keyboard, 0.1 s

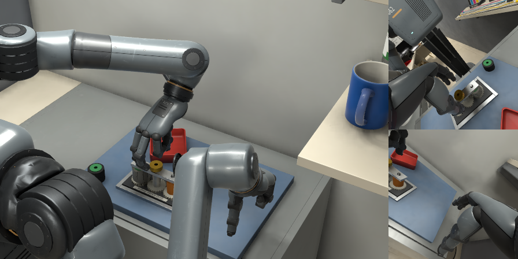R 110 765 788, 0 100 0, 52 0 86, 96, tips 17 -13 122, 29 106 123, 6 107 125, -13 40 67. L -78 758 955, 0 100 0, 63 0 78, 61, tips 17 -9 124, 27 -86 125, 6 -87 125, -13 -40 66. Camera 885, 1 59 81, 100 -1 0

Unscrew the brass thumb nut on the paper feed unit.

L> z8
